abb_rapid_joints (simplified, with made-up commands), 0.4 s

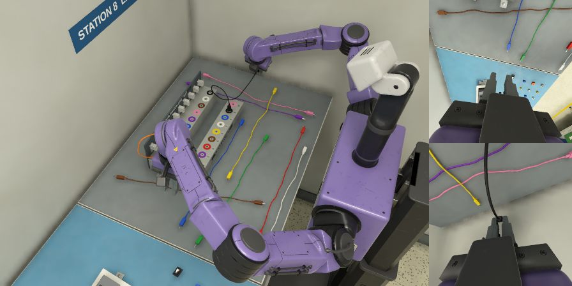R joints 138 63 39 101 -64 -115 -14, 506 -479 142, 6 -54 -84, 98 -11 14, 11. L joints 137 42 57 94 -28 -111 -11, 519 238 232, 7 11 -99, -100 -2 -7, 21. Torso joints 700. Base. Camera 149 740 1149, 27 -59 -76, -91 -42 0
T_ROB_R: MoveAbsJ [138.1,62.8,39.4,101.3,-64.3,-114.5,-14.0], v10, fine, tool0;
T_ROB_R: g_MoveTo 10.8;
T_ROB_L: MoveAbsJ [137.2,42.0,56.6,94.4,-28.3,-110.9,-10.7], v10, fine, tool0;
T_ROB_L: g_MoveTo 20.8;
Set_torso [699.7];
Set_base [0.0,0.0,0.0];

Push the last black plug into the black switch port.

T_ROB_R: MoveAbsJ [140.4,56.9,45.5,88.5,-45.9,-112.2,-13.6], v200, fine, tool0;
T_ROB_R: g_MoveTo 0.0;
Set_base [-0.1,0.0,0.0];
